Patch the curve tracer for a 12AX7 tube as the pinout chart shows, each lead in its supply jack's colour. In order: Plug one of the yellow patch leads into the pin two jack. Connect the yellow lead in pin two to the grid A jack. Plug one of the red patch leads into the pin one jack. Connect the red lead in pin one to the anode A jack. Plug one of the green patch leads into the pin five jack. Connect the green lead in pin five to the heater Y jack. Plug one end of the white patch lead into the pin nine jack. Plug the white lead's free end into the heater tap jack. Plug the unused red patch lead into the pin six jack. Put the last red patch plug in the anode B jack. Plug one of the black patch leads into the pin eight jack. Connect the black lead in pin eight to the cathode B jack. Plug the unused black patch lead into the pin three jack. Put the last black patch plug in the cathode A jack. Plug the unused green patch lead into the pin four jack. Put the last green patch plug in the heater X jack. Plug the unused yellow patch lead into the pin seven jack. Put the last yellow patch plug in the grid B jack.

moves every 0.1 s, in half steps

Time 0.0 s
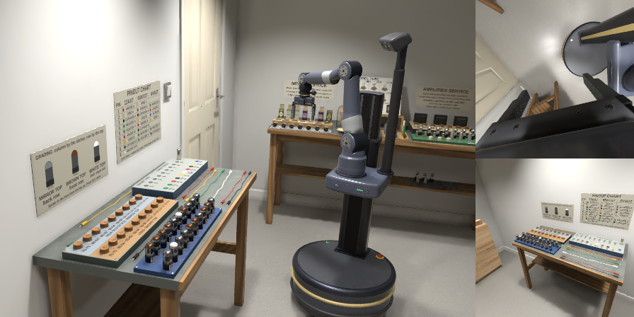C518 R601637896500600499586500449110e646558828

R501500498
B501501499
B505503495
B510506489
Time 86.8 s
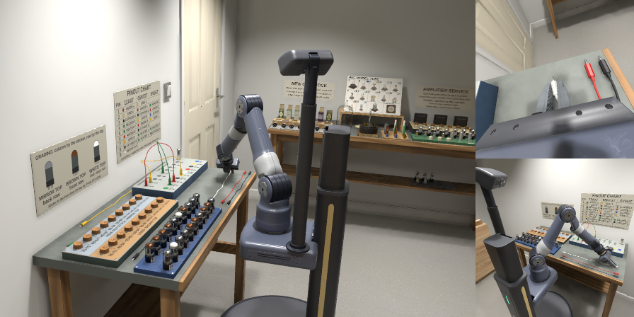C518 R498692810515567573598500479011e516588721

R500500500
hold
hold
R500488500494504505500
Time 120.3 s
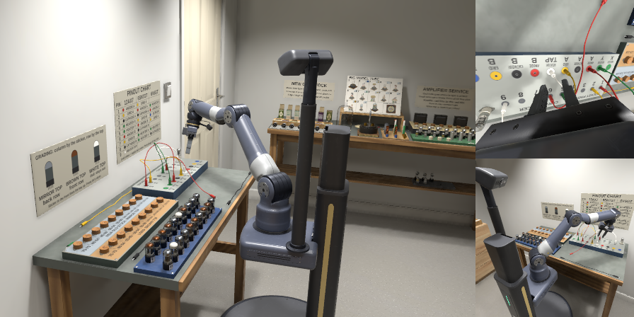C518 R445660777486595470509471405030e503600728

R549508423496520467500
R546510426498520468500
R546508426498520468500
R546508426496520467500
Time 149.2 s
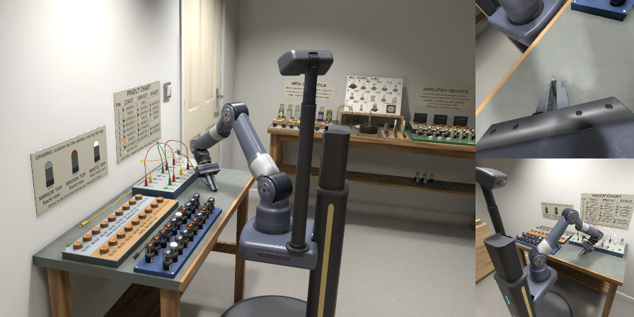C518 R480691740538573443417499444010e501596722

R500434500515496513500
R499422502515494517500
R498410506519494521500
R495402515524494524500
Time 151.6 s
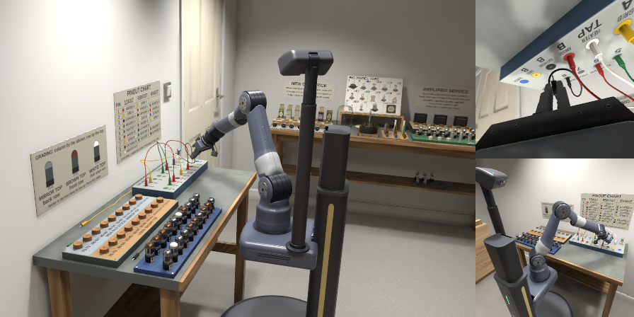C518 R447671797443572539444500417010e518583714

R492520504505500506500
hold
hold
hold
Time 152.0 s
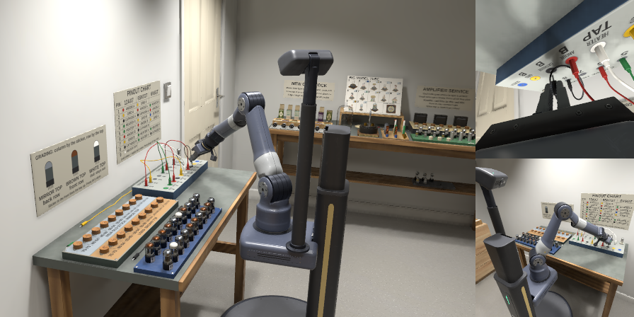C518 R446674798441570541444501417010e517584715

hold
R500482500
R500464500
R503448499
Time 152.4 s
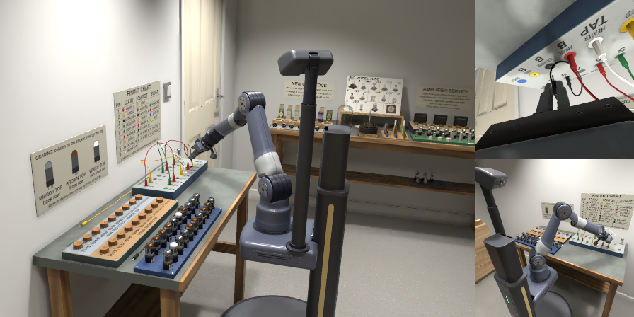C518 R446670798441570540444501417010e518583714

R501436498
R500424500
R500416500
R502414501
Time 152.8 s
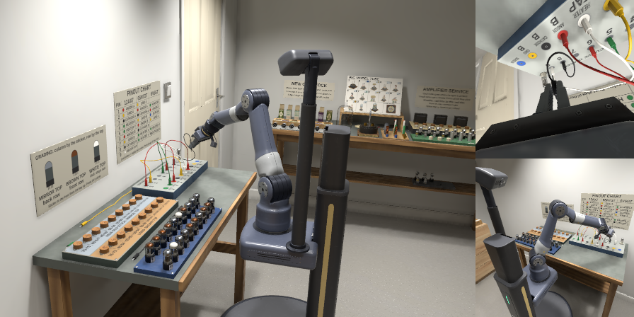C518 R446654798441570540444501417010e521579708

R502412501
R500422500
R501432498
R501444498
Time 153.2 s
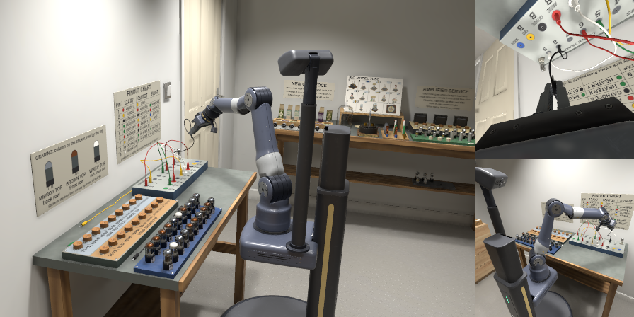C518 R446637798441570540444501417010e524577704

R500458500
R500478500
hold
hold
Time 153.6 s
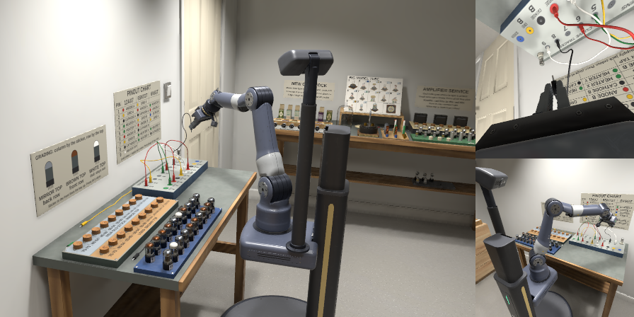C518 R446631798441570540444501417010e525577703

hold
hold
hold
R500500500
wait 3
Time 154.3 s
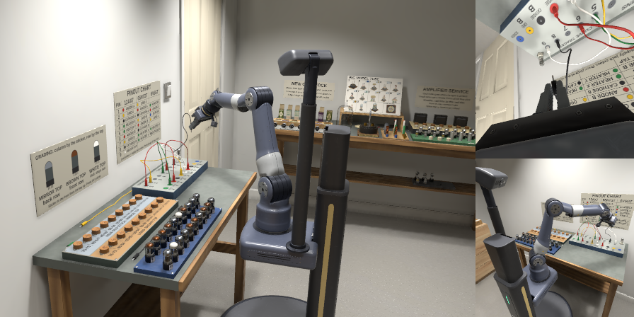C518 R446632798441570540444501417010e524577703

R500516500
R500536500
R498554499501498503500
R498564499
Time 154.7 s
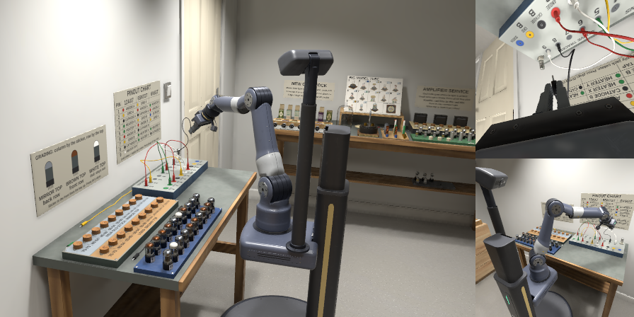C518 R446639798440570540445500417010e524577705

R500578500
R500586500
R500590500
R501584498
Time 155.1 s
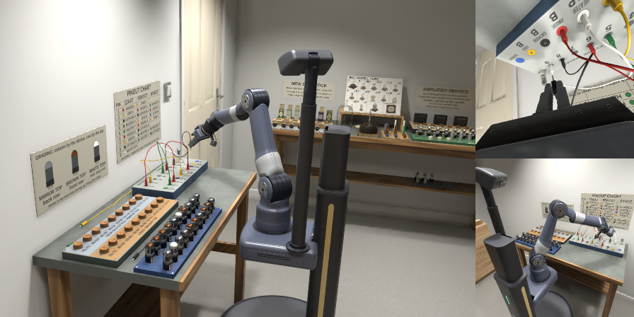C518 R445657798440569540445500417010e521580710

R503574499
R505562497
R505548497
R503536499
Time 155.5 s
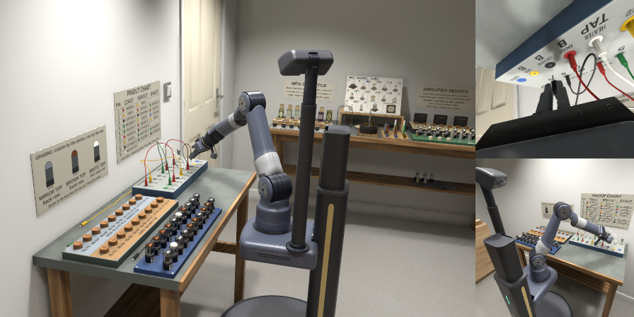C518 R446671798440569540445500417010e518584715

R502518501
hold
R501498498
hold
hold
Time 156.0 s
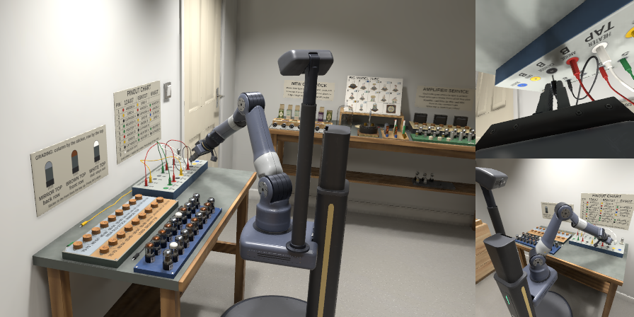C518 R446674798440569540445500417010e517585716

hold
R501502498
R501506496
R501508496
R501510498
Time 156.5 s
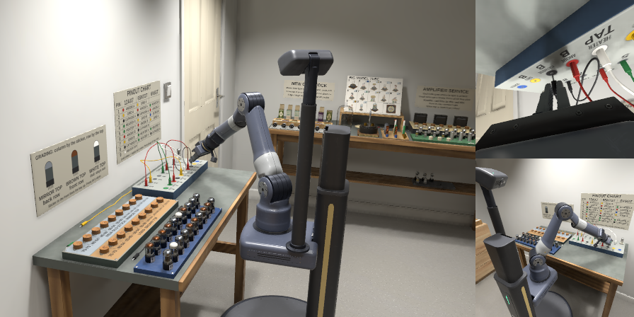C518 R446675798440569540445500417010e517585716

R500512500
R500512500
R501510498
R501510496
